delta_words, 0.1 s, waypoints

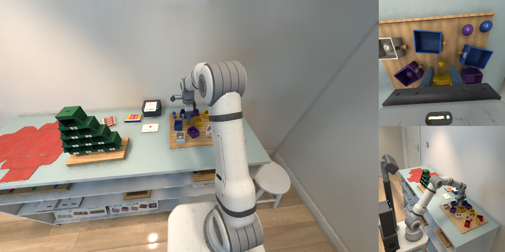R -8 525 622, 0 100 0, -13 0 99, 39. Base. Camera 584, 0 69 72, 100 0 0

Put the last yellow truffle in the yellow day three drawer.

R left 2 down 30 B500500500
